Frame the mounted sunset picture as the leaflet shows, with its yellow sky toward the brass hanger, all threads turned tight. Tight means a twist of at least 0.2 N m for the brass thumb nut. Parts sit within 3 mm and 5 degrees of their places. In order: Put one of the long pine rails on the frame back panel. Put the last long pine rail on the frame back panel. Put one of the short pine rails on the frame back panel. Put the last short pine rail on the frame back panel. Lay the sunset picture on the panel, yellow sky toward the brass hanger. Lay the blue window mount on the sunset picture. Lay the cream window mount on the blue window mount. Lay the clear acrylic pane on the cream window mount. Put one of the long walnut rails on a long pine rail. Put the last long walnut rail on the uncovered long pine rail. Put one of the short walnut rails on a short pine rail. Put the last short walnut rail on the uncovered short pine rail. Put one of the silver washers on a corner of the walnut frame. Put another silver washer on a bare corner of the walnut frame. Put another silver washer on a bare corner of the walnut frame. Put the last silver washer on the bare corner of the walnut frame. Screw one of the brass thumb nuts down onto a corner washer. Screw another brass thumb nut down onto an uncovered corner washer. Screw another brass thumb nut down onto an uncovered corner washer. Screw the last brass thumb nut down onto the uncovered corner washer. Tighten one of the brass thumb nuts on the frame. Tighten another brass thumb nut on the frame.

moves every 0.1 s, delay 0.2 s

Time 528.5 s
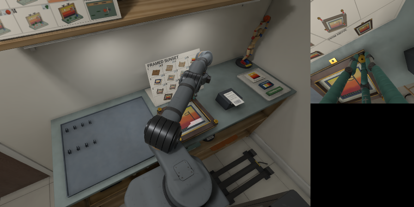C550 R568690426500600500581500559024e540612374 E474550

R500500500500554500500e499499499
R500500500500550500500
R500500500500531500500
R500500500500511500500
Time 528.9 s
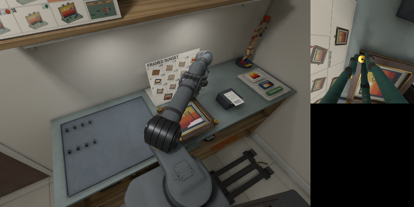C550 R568690426500600500598500480024e540613374 E474550

hold
hold
hold
hold
